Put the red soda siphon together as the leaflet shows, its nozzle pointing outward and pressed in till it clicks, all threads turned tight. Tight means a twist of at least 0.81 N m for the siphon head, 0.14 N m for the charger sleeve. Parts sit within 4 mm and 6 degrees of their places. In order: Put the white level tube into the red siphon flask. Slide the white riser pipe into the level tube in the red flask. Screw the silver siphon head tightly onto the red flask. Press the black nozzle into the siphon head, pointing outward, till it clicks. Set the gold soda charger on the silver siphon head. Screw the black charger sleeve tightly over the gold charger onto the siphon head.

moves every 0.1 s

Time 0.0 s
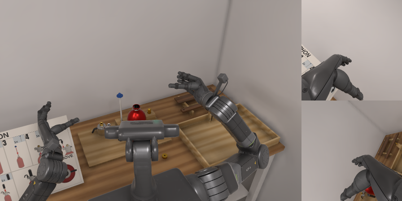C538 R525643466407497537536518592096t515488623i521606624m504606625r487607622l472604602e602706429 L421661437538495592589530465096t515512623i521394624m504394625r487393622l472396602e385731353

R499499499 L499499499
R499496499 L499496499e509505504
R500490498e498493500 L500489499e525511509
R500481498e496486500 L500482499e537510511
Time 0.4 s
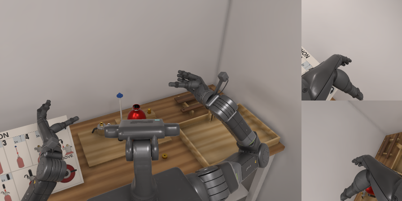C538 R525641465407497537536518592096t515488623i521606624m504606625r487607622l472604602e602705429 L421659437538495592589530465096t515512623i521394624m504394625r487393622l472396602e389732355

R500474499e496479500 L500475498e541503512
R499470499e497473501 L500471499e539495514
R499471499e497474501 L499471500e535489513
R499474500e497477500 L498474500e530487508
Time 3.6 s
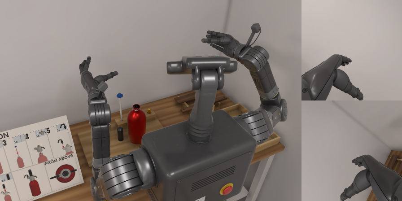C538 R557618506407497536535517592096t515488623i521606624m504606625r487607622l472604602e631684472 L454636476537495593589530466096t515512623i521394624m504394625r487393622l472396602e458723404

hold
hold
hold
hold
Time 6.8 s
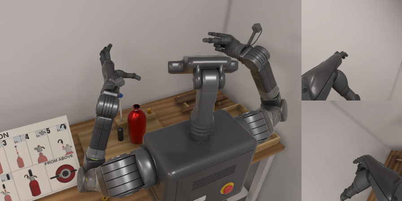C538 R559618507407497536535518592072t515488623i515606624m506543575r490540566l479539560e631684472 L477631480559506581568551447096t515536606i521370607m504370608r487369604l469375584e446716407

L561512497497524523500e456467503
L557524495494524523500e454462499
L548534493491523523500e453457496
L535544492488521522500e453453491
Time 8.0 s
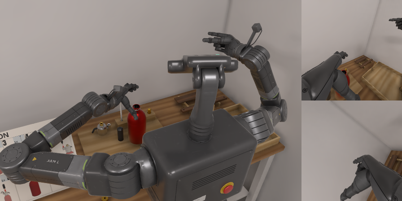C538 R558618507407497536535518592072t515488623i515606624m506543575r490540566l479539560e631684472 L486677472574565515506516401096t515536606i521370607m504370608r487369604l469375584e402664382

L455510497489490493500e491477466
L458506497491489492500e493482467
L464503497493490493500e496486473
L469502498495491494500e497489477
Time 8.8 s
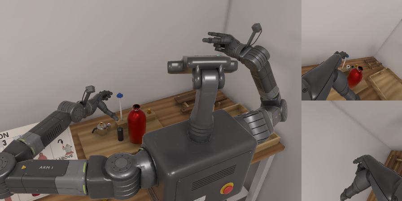C538 R558618507407497536535518592072t515488623i515606624m506543575r490540566l479539560e631684472 L465680470580556522527500404096t515536606i521370607m504370608r487369604l469375584e400655364

L500500500
hold
hold
hold
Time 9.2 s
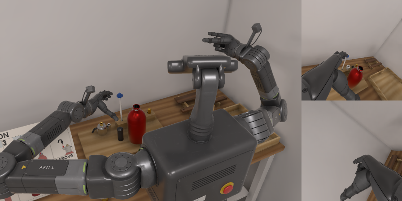C538 R558618507407497536535518592072t515488623i515606624m506543575r490540566l479539560e631684472 L465680470580556522526500404096t515536606i521370607m504370608r487369604l469375584e400655364

R498500500
R495501502499499499500
R491502503499498499500
R487503505499497498500
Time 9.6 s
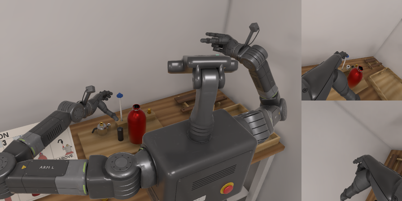C538 R556619508406498534534518592072t515488623i515606624m506543575r490540566l479539560e631684473 L465680470580556522526500404096t515536606i521370607m504370608r487369604l469375584e400655364

R482505506498496497500
R478507507498494497500
R474509508498494496500
R470512508497493495500
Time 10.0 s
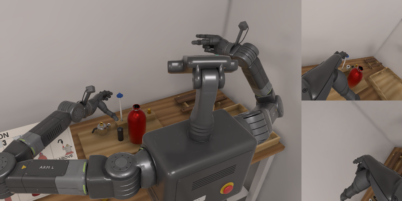C538 R546623510404504527527519594072t515488623i515606624m506543575r490540566l479539560e628683475 L465680470580556522526500404096t515536606i521370607m504370608r487369604l469375584e400655364

R466513508497493494500e488494512
R463516507497492493500e488493512
R461518506498492492500e487492512
R459520505498492491500e485491513
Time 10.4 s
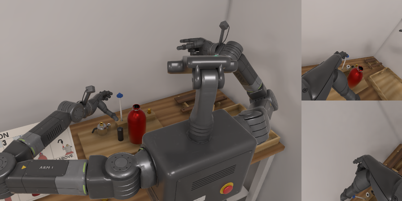C538 R532629512402513517520520596072t515488623i515606624m506543575r490540566l479539560e622680480 L465680470580556522526500404096t515536606i521370607m504370608r487369604l469375584e400655364

R457523505498492490500e486489513
R456526503499492489500e486487512
R458529502499492488500e487487511
R459531501500492488500e486486511
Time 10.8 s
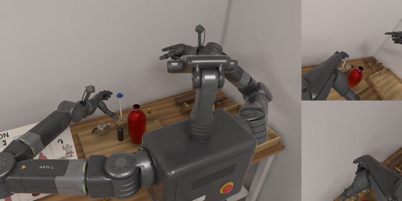C538 R512642513405531504511519598072t515488623i515606624m506543575r490540566l479539560e616675485 L465680470580556522526500404096t515536606i521370607m504370608r487369604l469375584e400655364

R462534500500493487500e486485511
R465536500501494486500e485484511
R469536500502494486500e487483509
R473538501502494485500e488482508
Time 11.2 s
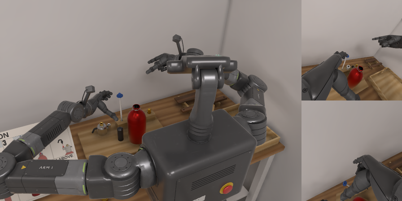C538 R498658512413549497505515599072t515488623i515606624m506543575r490540566l479539560e609669489 L465680470580556522526500404096t515536606i521370607m504370608r487369604l469375584e400655364

R478537501502495486500e487482507
R483538503503496486500e487483507
R487536504504497486500e490483506
R492533505504497487500e489483505
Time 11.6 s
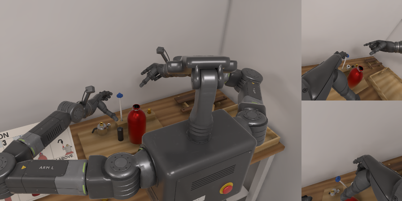C538 R491674514424565495501509600072t515488623i515606624m506543575r490540566l479539560e604662492 L465680470580556522526500404096t515536606i521370607m504370608r487369604l469375584e400655364

R496529506503498488500e491484504
R499529506503498488500e492486503
R501523506504498490500e493486502
R503519507504499491500e496488501
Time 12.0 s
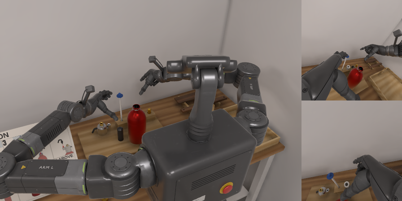C538 R491686517435576497499503600072t515488623i515606624m506543575r490540566l479539560e601656493 L465680470580556522526500404096t515536606i521370607m504370608r487369604l469375584e400655364

R504518506502500493500e497492501
R504512505502500494500e497492501
R504510503502499495500e496496501
R502503501e499496500
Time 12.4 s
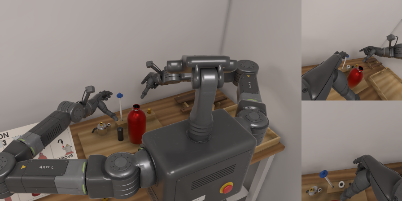C538 R492691519441581499499500600072t515488623i515606624m506543575r490540566l479539560e600653493 L465680470580556522526500404096t515536606i521370607m504370608r487369604l469375584e400655364

Le499499500
R501499500e500499500
hold
hold
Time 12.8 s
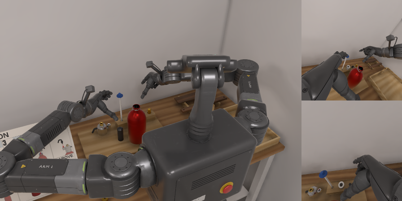C538 R492692519442581499499500600072t515488623i515606624m506543575r490540566l479539560e600652493 L465680470580556522526500404096t515536606i521370607m504370608r487369604l469375584e400654364

hold
hold
hold
R502498498
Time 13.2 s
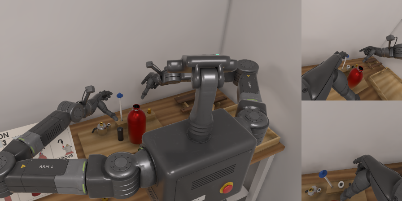C538 R492692519442581499499500600072t515488623i515606624m506543575r490540566l479539560e600652493 L465680470580556522526500404096t515536606i521370607m504370608r487369604l469375584e400654364

hold
R502498499
hold
hold
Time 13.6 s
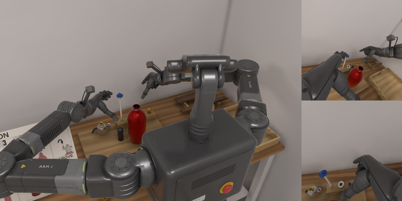C538 R492692519442581499499500600072t515488623i515606624m506543575r490540566l479539560e600652493 L465680470580556522526500404096t515536606i521370607m504370608r487369604l469375584e400654364

hold
R500505501500496499500t500504501i500496501 L499505510500499500500t500496504i500506505m500504504r500504504l501503504
R498513504500491498500t500510502i500491502 L497513520t500490509i500507506m500510509r500510509l501504505
R496523508500484498500t500511501i500489501 L497529527t500492507i500507505m500505504r500504504l501504505
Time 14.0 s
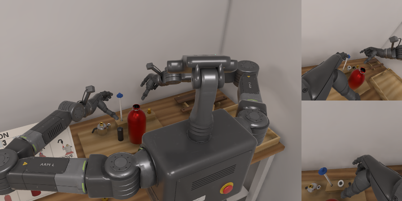C538 R491695520444582494490500600061t515495625i515598625m506543575r490540566l479539560e600653493 L464684475580556522527500404096t515530612i521376612m504376614r487376610l470378588e400655368

R493530510500479499500t500513500i500487500 L498541527t500498502i500506504m500505504r500505504l502505505
R491538511500475499500t500510500i500489500 L503548524t501500500m500503502r500503502
R489542510500473500500t500511500i500488500e488511503 L509544520t500499500
R488542508499475502500t500502500i500498500e485511503 L515534513t500498501
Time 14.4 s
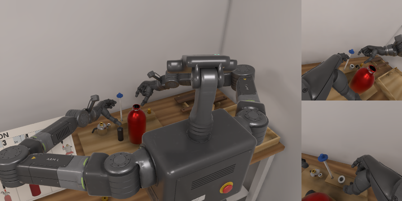C538 R487712523450583475456501590040t515508625i515583626m506543575r490540566l479539560e599658493 L465703485580556522527500404096t515528613i521380615m504380616r487379612l472383592e402663379

R488537505500480503500t500512499i500489499m500500498r500500498l500500499 L516522508t500499500i500501500
R489529501500488503500t499500500i500498500m499500500r499500500l500501500 L511510503t500491505i500506503m500504501
R491522497500494501500t500503500i500497500 Lt500499500i500499500m500500501
R495511497500497500500t500508499i500491499m500500501r500501500l501500500 L501499499m500499500
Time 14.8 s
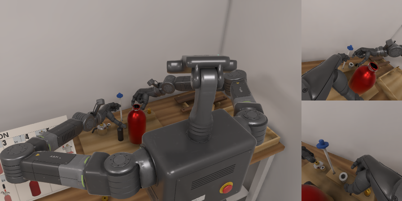C538 R483723524453581466443501582034t515512625i515579625m506543574r490540566l479539560e592665494 L469707487580556522527500404096t515523616i521383617m504382617r487379613l472383592e403665384

R498503498t502524496i502477495m501500497r500500497l500500498 Lt500504498
Rt500501500i500502500m501500500r501500500l500499500
Rm500500501r500500501l500500501 Lt500501500
hold
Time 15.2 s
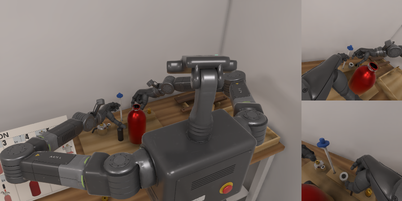C538 R483724523453581466442501581027t515518624i515576625m506543574r490540566l479539560e592666494 L469707487580556523527500404096t515526615i521380615m504380617r487379613l472383592e403665384

Rt500495500
Rt500498500
L502498498
hold
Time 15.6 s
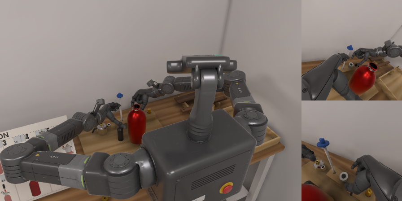C538 R483724523453581466442501581031t515515624i515578625m506543574r490540566l479539560e592666494 L469707487580556523527500404096t515526615i521380615m504380617r487379613l472383592e403665384

hold
hold
R497504497t500503500i500498500
R494509494t501513499i501488499m500500498r500500498l500500498
